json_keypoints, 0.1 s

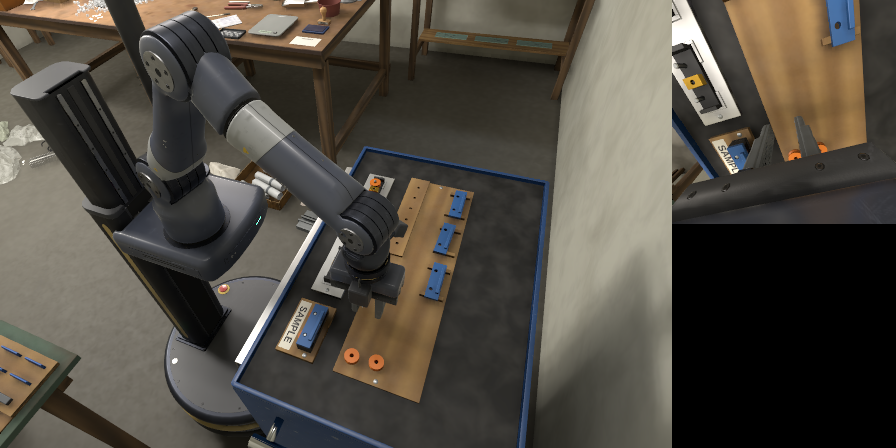R 550 -124 44, 0 0 -100, 100 1 0, 32. Base. Camera 679 -470 678, -30 60 -74, 92 38 -7
{"arm": {"points": [550.7, -123.9, 164.4, 524.6, -123.9, 44.5, 576.2, -123.6, 44.3]}, "base": [0.0, 0.0, 0.000]}

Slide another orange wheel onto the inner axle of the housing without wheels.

{"arm": {"points": [577.3, -172.3, 158.8, 551.8, -172.7, 38.8, 603.3, -172.5, 38.8]}}
